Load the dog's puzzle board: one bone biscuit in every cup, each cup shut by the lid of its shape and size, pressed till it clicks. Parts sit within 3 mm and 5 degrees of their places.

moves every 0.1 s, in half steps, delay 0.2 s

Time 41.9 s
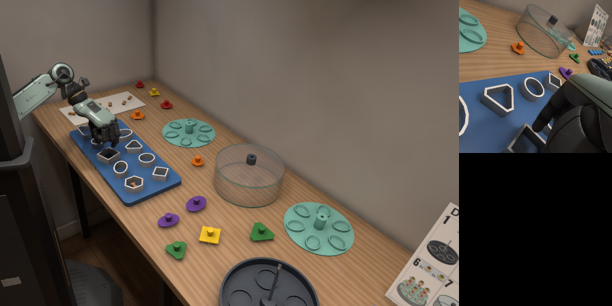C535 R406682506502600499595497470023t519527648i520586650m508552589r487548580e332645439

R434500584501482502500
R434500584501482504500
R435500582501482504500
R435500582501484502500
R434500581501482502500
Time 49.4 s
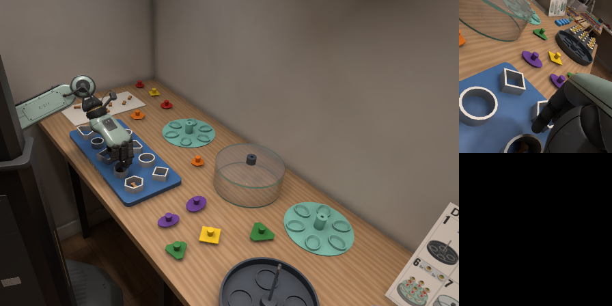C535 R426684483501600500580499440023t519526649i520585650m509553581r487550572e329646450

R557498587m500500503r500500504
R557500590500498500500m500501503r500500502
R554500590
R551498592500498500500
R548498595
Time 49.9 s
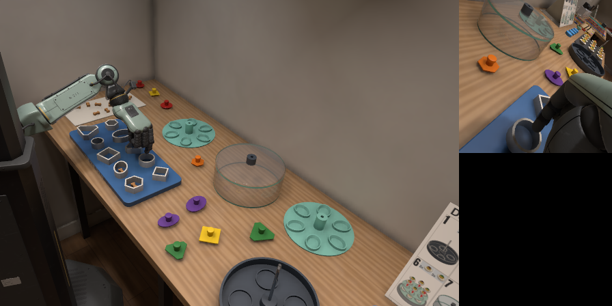C535 R440682505501600499581499441023t519527649i520586650m508552589r487549579e347648463

R546500596502498499500
R540500598
R532498600503498500500
R520498602503496500500
R508498603
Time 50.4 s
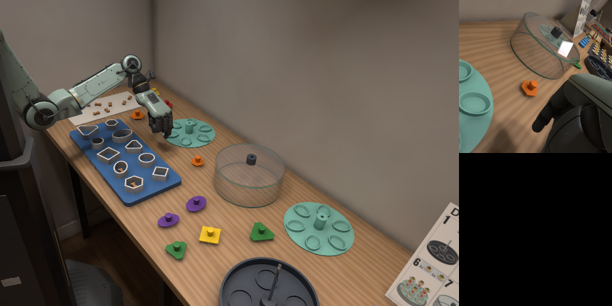C535 R452682532501600498582498442023t519527649i520586650m508553589r487548579e365643483

R488500604
R470500601502498499500
R450500591
R433498579500498500500
R418498568
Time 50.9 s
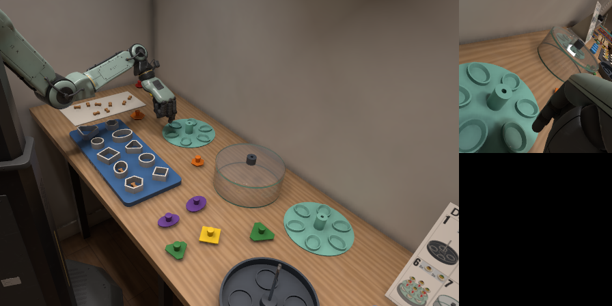C535 R450682560501600499583498444023t519527649i520586650m508553589r487548579e373634502

R412498560501498502500
R406500549
R404500543501498502500
R402502537
R399504534501498502500
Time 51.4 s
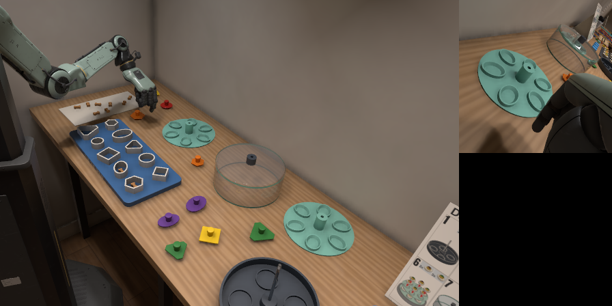C535 R426682577501600499584498445023t519527649i520586650m508553589r487548579e366631511

R398508530
R399512527500498500500
R400520526498498501500
R405526525500498503500
R421534520
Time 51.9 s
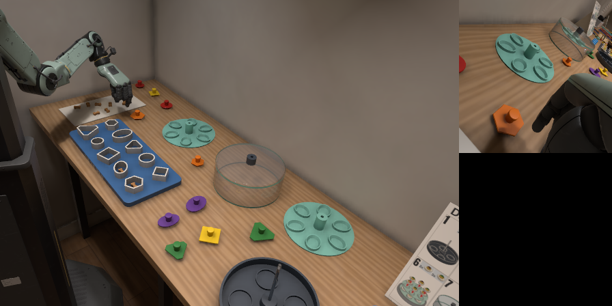C535 R398684586502600499585498447023t519527649i520586650m508553589r487548579e355632514

R443542515
R471540508
R491532502501498502500
R500518500
hold
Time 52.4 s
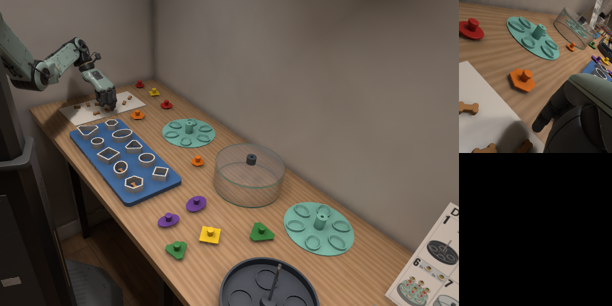C535 R382694590501600499585498447023t519527649i520586650m508553589r487548579e347630517

hold
hold
R499504498500502500500t500502500i500498500
R499508498t500505500i500495500
R499506498t500505500
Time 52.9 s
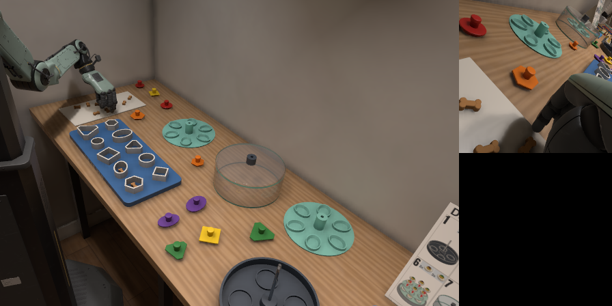C535 R382696590501600500585499448023t519527649i520586650m508553589r487548579e347630517

Rt500505500i501494500
Rt500504500i501494500
Rt500504500i501495500
Rt500501500
Rt500504499i500496499
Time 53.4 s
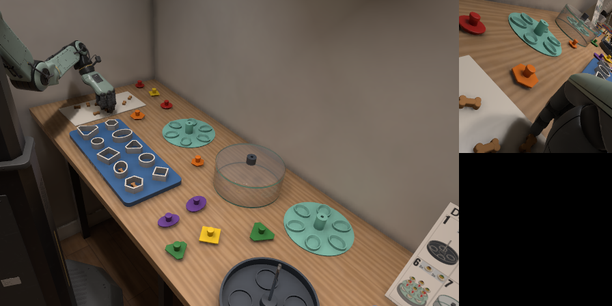C535 R382697589501600500585499447014t519532649i521579650m508553589r487548579e347630517

Rt501507498i501493498m500500497r500500497
Rt501511497i501490497m500500496
Rr500500496
Rm500500496r500500497
R500498500t501510498i501491498m500500496r500500497
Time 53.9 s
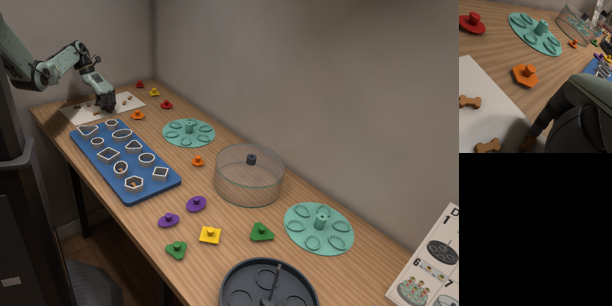C535 R382697589501600500585499447012t520534648i521577650m508553586r487549577e347630517

R503482500m500500496r500500497
R509464498m500500496r500501497
R537454491500502500500
R569452483m500500496r500501497
R591460479
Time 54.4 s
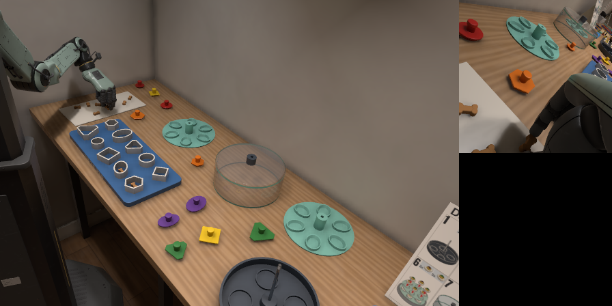C535 R384692589501600500585499447012t520534648i521577650m508553580r487549572e348631516

R598472475498502501500m500501497r500501497
R600480474
R598486472500502497500
R599490470500502497500m500500499r500501499
R598494465
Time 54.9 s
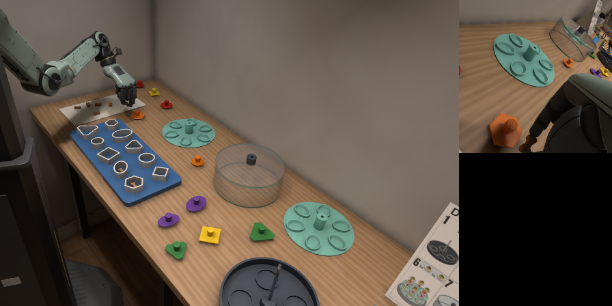C535 R409683583500600499584500446012t520534648i521577650m508554576r487551568e357631514

R596496459499502498500
R593498453
R586500444500502497500
R576500432502502499500
R556500417502502499500
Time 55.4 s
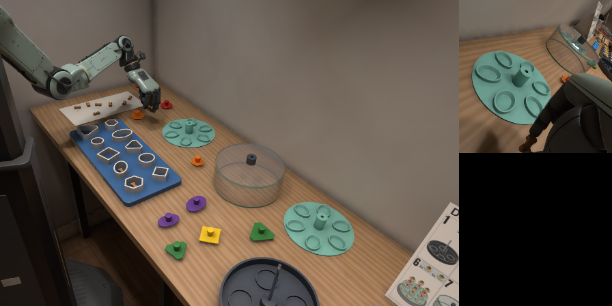C535 R436682572500600499583499444012t520534648i521577650m508554575r487551567e368631510

R532500405
R504500399499502498500
R481500400499504498500
R462500405
R450500409
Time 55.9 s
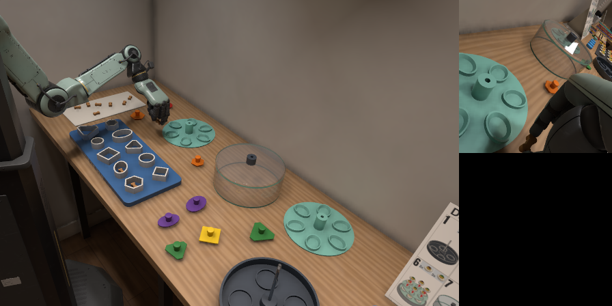C535 R445682547500600500582500443012t520534648i521577650m508554575r487551567e369638495

R442500411497502500500
R437502415
R433502420498502501500
R432502421498504501500
R430500423
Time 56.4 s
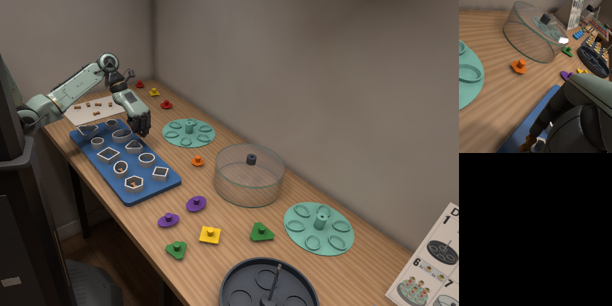C535 R431681523501600500581499441012t520534648i521577650m508554575r487551567e354646473

R430502425
R438504435
R448508447500502500500
R468516467
R485522484
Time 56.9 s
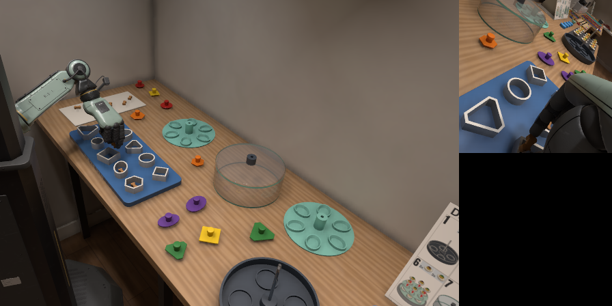C535 R413682503501600500580499440012t520534648i521577650m508554575r487551567e338647452

hold
R500504500498500501500
hold
hold
R498504501t500507498i501492498
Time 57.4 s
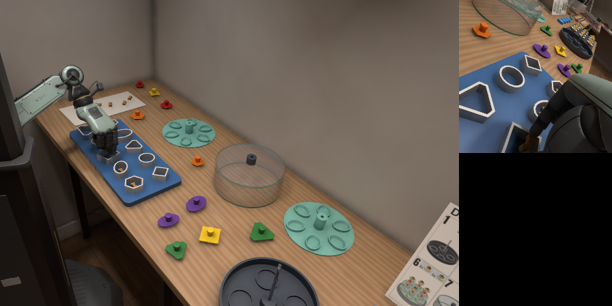C535 R409685499501600499580499440012t520534648i521577650m508554575r487551567e334646445

R500508503500498500500t500502499i500497499
R500506503t500499500i500501500
hold
Rt501500500i500501500
Rt501499500i500501500
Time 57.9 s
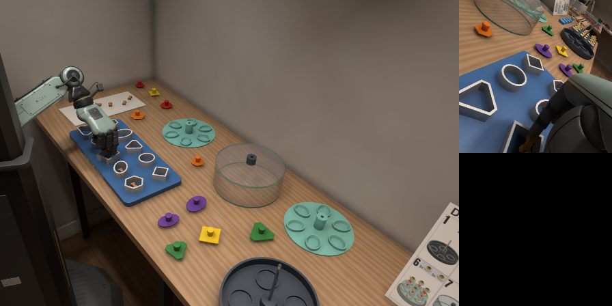C535 R409686500501600499580499440014t519532648i520578650m508554575r487551567e334646445

R500498500t500497500i499503500
R498494501t500493500i499507500m500499504r500499503
R498486507500496500500t500495500m500499507r500499506
R494480515500490500500m500500507r500499507
R485482535500478500500i500501500m500500507r500499507
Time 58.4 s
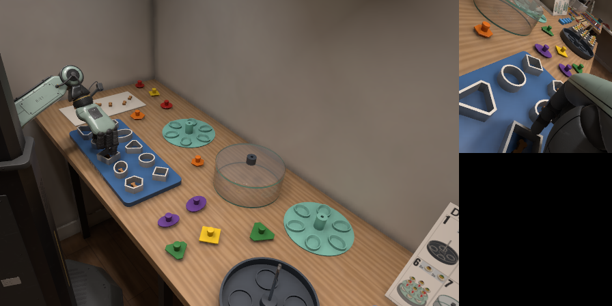C535 R409685500501600499580499441021t519528649i520584650m508553578r487551569e334646445

R477490552500470500500m500500507r500499506
R473496562500464500500m500499505r500499505
R472500564501462502500m500500503r500499503
R472500564501462502500
R472500564501462502500m500500501
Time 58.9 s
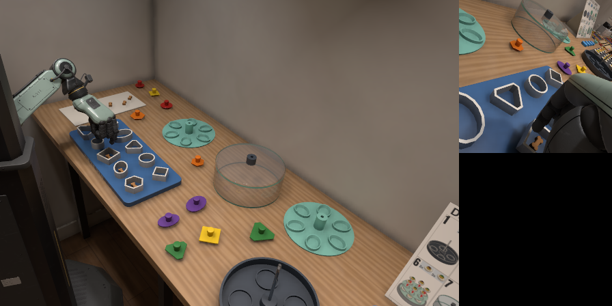C535 R404682512502600499593498463024t520526648i520586650m508552588r487549579e336646445

R472500564501462502500
R472502564501464502500
R473500565503464500500
R473500565503462500500
R472500564501462502500
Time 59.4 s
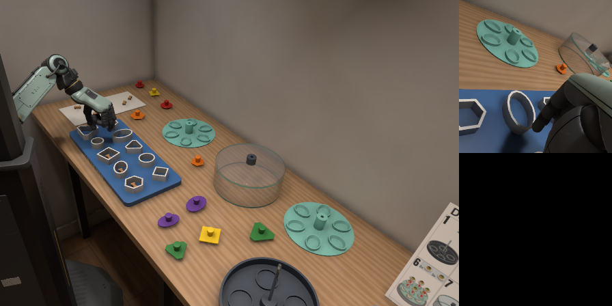C535 R396682530501600499600499497024t520526648i520586650m508552589r487548580e340647447

R473500562501462502500
R474500564501462502500
R472502564501464502500
R472502564503464500500
R473504562503462500500
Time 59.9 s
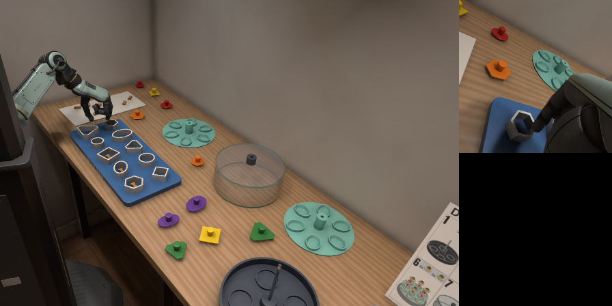C535 R388682548501600500594499533024t520526648i520586650m508552589r487548580e342647452

R473506562500462500500
R472508564500462500500
R473512565501462502500
R474514564501464502500
R475518561503464500500
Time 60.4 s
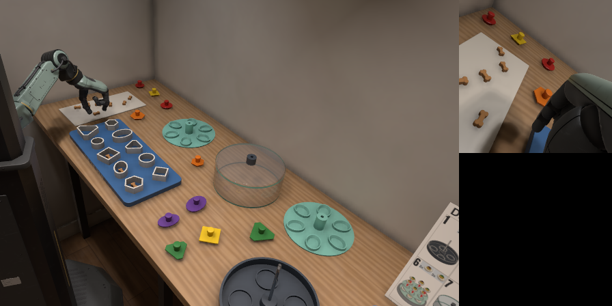C535 R380684565501600500577499564024t520526648i520586650m508552589r487548580e344648460

R475524556503464500500
R482530545501468502500
R488534533501474502500
R494534518501484502500
R498530504
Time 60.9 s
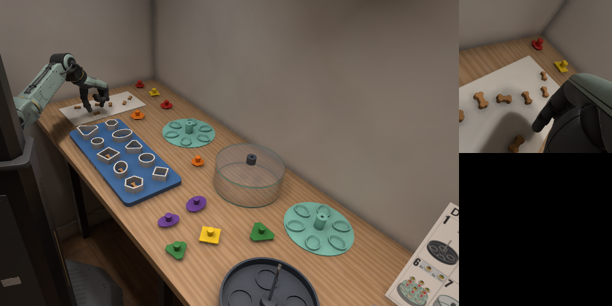C535 R374690580501600500552499585024t520526648i520586650m508552589r487548580e345647468

R500520497
hold
R502500499
hold
hold
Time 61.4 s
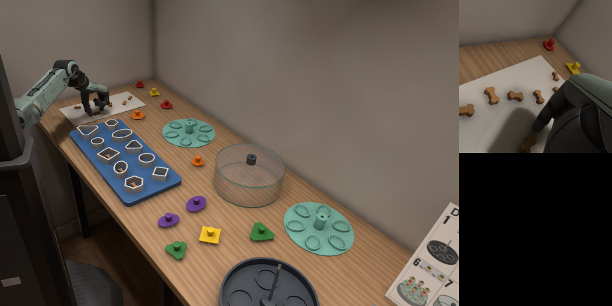C535 R373696581501600500548499588024t520526648i520586650m508552589r487548580e346647468

hold
R500504500t500503500i500495500
R500508500500498500500t500504500i501494500
Rt500504500i501494500
Rt500504500i501494500
R500500500i500494500
Rt499503500i500494500
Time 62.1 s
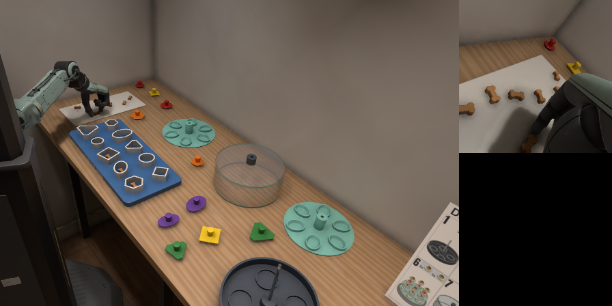C535 R373697581501600501548499588018t520530648i520581650m508552589r487548580e346647468

Rt500501500i500498499
Rt501505499i501495498m500500499r500500499
Rt501509498i501492497m500500496r500500496
Rt501510498i501491498
Rt501510498i501491498m500500496r500500496
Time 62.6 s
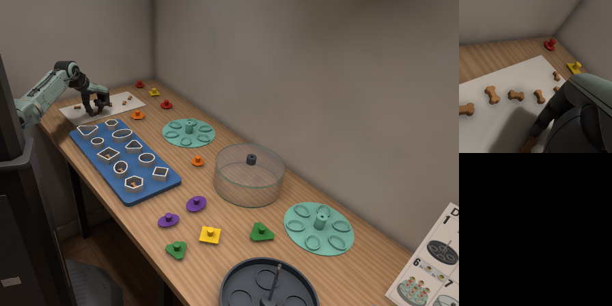C535 R373697581501600501548499588014t519531649i521576650m508552589r487548580e346647468

Rm500500496r500500497
R500498500t501510498m500500496r500500497
R502482499502504499500m500500496r500500497
R507462492502508499500m500500496r500501497
R525452470500518500500
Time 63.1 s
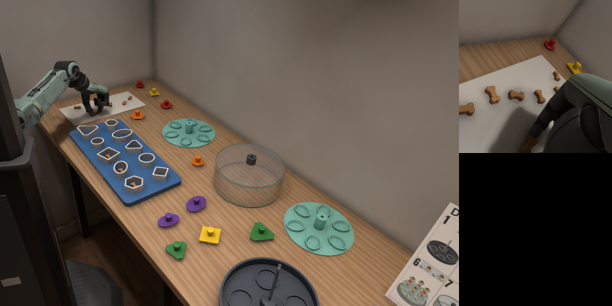C535 R373696581500600501548499588012t519532649i521575650m509552582r487549574e346647468

R544452447498530501500m500500497r500501497
R559462433500536500500
R564472426500538500500t502510498m500501498r500501497
R566480422500538500500
R567486421497538500500
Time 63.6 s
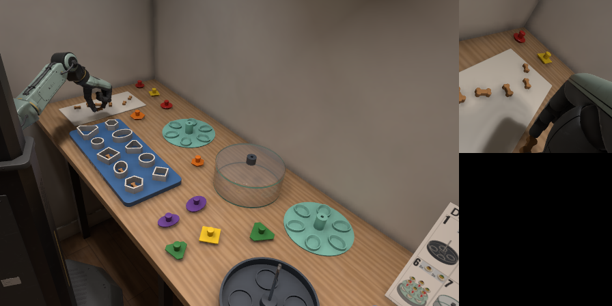C535 R382685571501600501565498576012t519532649i521575650m509553577r487550569e345648463

R567492421497538500500m500501499r500501499
R567494421499538498500
R566498419499538498500
R569500419499538498500
R569502419497538500500
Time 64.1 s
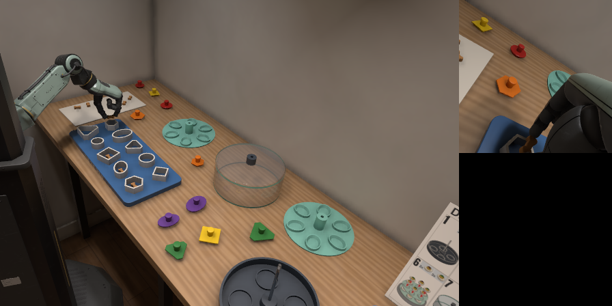C535 R400681550500600502587499549013t519533649i521575650m509554576r487551567e342648455

R567500421497538500500
R567500421498538497500
R569502419498538497500
R569502419497538500500
R567500421499538498500
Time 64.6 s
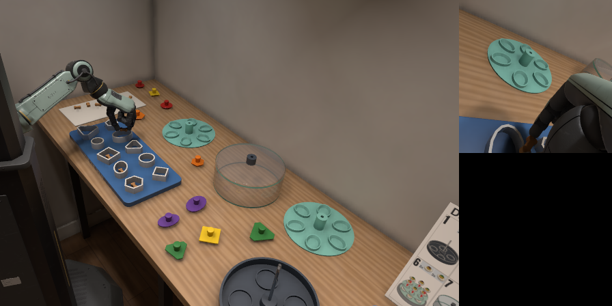C535 R419681528501600501599499515013t519533649i521575650m509554576r487551567e338647453

R567500421499538498500
R569502419497540500500
R569500419497540500500
R568500422498538497500
R567502421498538497500
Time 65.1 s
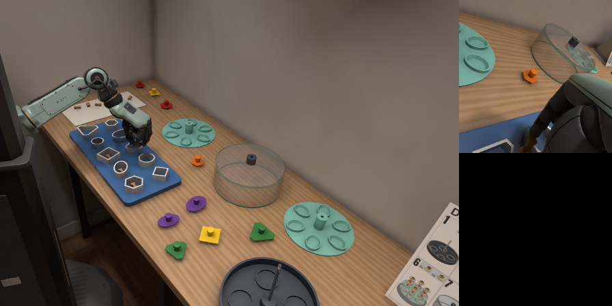C535 R437681506500600501598500479013t519533649i521575650m509554576r487551567e341648457

R567502421497536500500
R561502428497534500500
R551508442499528498500
R531516462499520498500
R515520480499510498500
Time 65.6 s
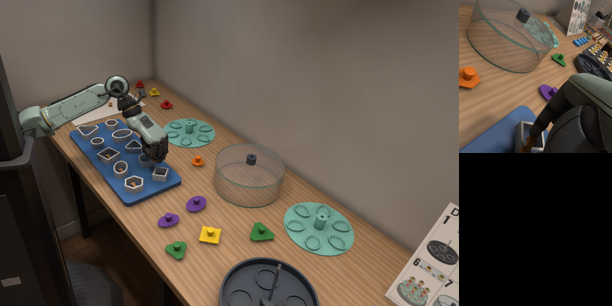C535 R455682485500600500585500447013t519533649i521575650m509554576r487551567e351647463

R505514493497504500500
hold
hold
hold
R501504502t501505499i501496499
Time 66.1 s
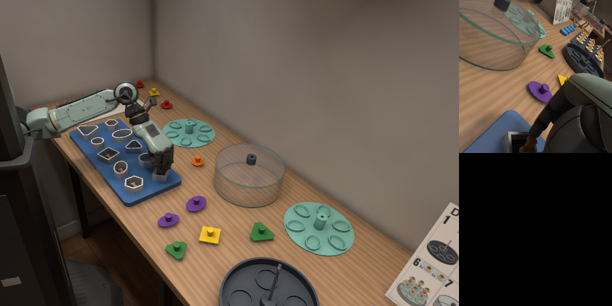C535 R459685480500600499579499439013t519533649i521575650m509554576r487551567e354647464

R501506502t500499500i500499500
R500504500i500501500
hold
Rt500499500i500501500
Ri500501500
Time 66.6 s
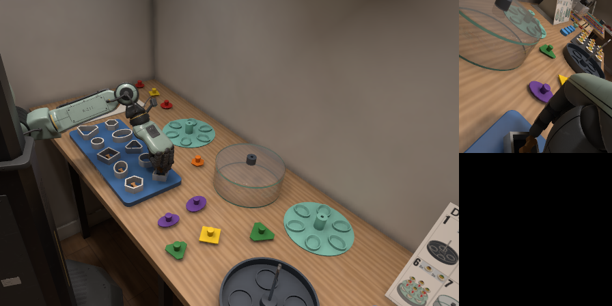C535 R460686480501600499580499439015t519531649i521576650m509554576r487551567e354647464

R500496500t500495500i499505500m500500501r500500501
R500494503t501494500i499508500m500499506r500498506
R496486511502496499500t500496500m499499507r500497509
R487478526502488499500t500499500m499500507r500497508
R476484553500480500500t500501500m499501505r500499506
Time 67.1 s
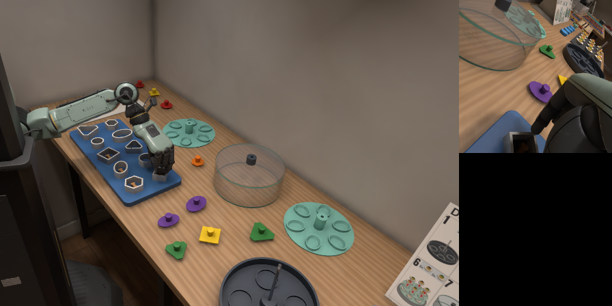C535 R459685481501600499580499440023t519526649i520583650m509553579r487550570e354647464

R468492579500472500500m500500503r500500504
R461498592500468500500m500500503
R459500597500466500500m500500503
R459502597501464502500r500500501
R461500595501464502500m500500502
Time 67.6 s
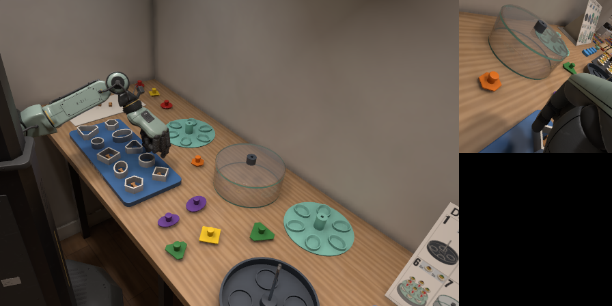C535 R451682499502600499592498460024t519526649i520586650m508553586r487548579e351647464

R461500595501466502500
R461500598501466502500m500499502
R461502598503466500500
R461502598503464500500
R459500597501464502500
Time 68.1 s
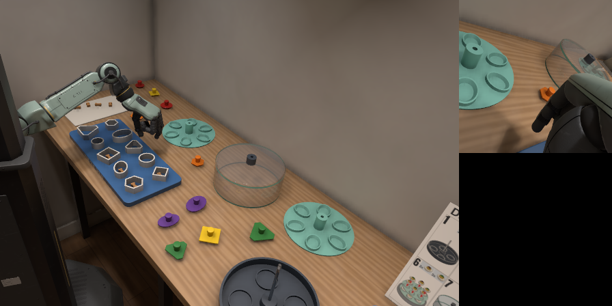C535 R441682526502600499600498492024t520526649i520586650m508553589r487548580e350647466

R459498597501466502500
R461500598501466502500
R462500597501466502500
R461500598501464502500
R461500598503464500500
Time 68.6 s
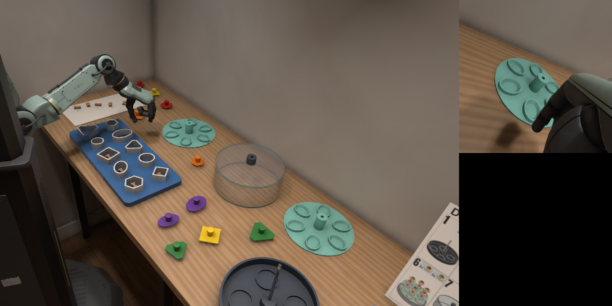C535 R429682552502600499597499524024t520526649i520586650m508552589r487548580e352647472

R461500598504466502500
R461500595501466502500
R462500597501466502500
R461500598503466500500
R461500598503464500500
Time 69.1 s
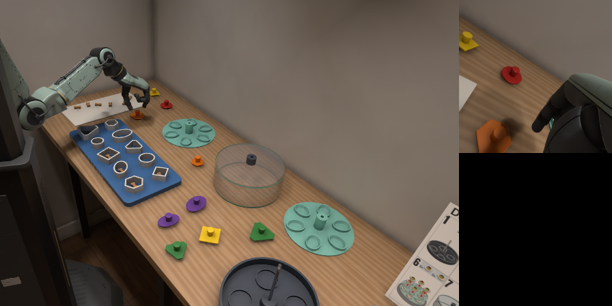C535 R418682578501600499584499554024t520526649i520586650m508552589r487548580e356645483

R461502595501464502500
R461506595501466502500
R462512597503466500500
R464518596503466500500
R464526590503466500500
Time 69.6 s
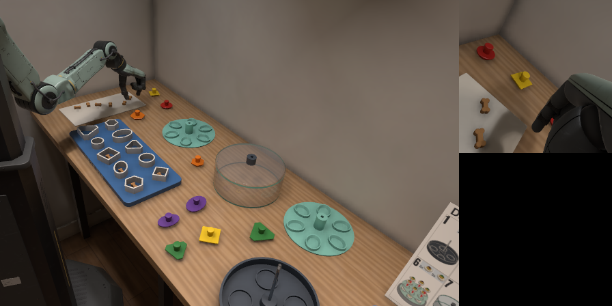C535 R407683605501600500562500579024t520526649i520586650m508552589r487548580e360639498

R471534572503470500500
R478542553501476502500
R488540527501486502500
R498532507
R502518499
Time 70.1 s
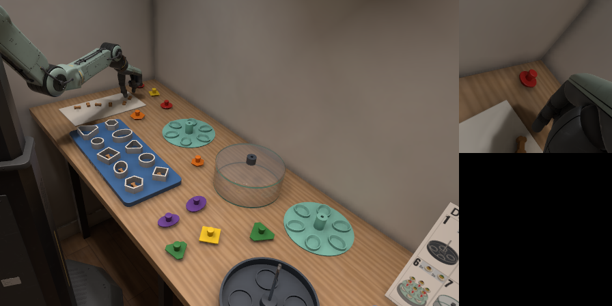C535 R399692624501600500538500592024t520526649i520586650m508552589r487548580e363631513

hold
hold
hold
R500506500t500504500i500495500
R502510499t500505500i500494500
Rt500505500i501494500
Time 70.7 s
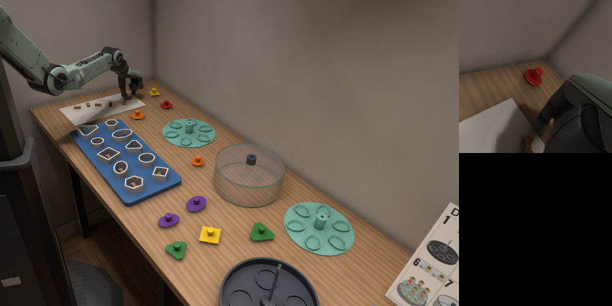C535 R399695625500600501538499593024t520526649i520586650m508552589r487548580e363630514

R500502500t500505500i501494500
Rt500504500i501494500
Rt500504500i500494500
Rt500502499i500496499
Rt500506498i500493498m500500498r500500498
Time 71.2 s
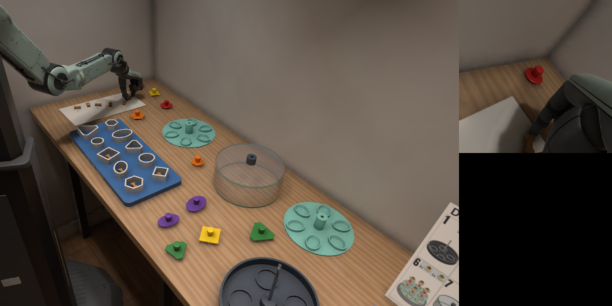C535 R400697625500600501538499593014t520532649i521579651m508552589r487548580e363630514

R499502498t501510497i502490497m500500496r500500496
Rt501511497
Rt501511498i502490497m500500496r500500496
Rm500500496r500500497
R500498500m500500496r500500497
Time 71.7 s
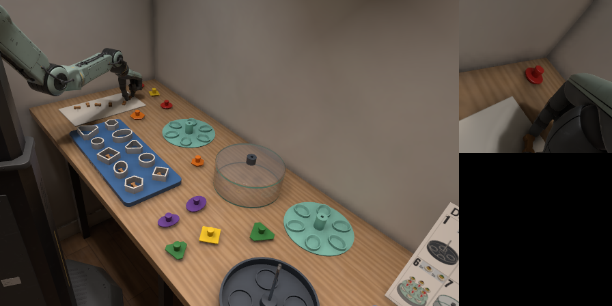C535 R399697625500600501538499593012t520533648i521577650m508552586r487548576e363630514

R502482499m500500496r500501497
R504464492500496500500
R510454464500490500500m500500496r500501497
R517452435500486500500
R524460414500482500500m500501497r500501497
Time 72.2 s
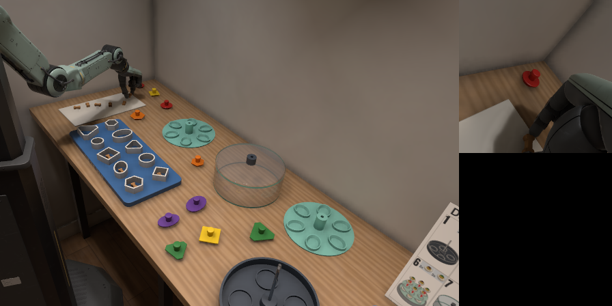C535 R400692623501600501536499593012t520533649i521577650m508553580r487549571e363631513

R526470405500480500500
R527482399498480501500
R528488398498480501500m500501499r500502499
R530490397498480501500
R528494398498480501500
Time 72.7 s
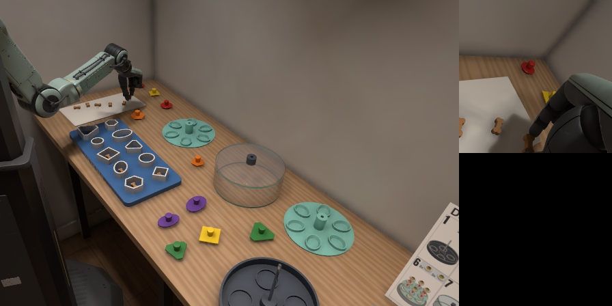C535 R406683598501600502519498598013t520533649i521577650m508554577r487550568e363640495

R528498398498478501500
R530500397498478501500
R530500397497480500500
R530500397497480500500
R530502397498480501500
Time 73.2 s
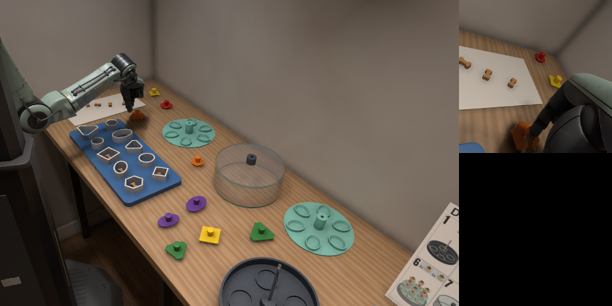C535 R414681570500600503500498600013t520533649i521577650m508554576r487552567e362644479

R530502397498480501500
R530502397496480501500
R530500397496480501500
R528500398497480500500
R528502398497480500500
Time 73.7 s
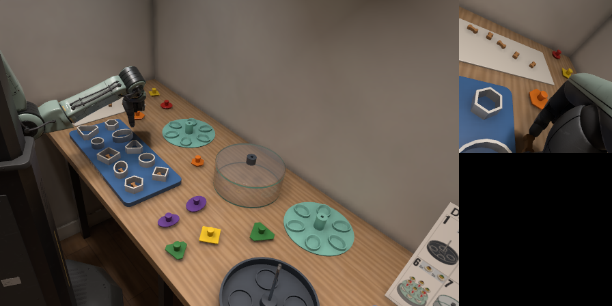C535 R422681542500600502481498598013t520533649i521577650m508554576r487552567e361646471

R526504410498482501500
R522508426498486501500
R516514449497490500500
R507520474496494501500
R502514490
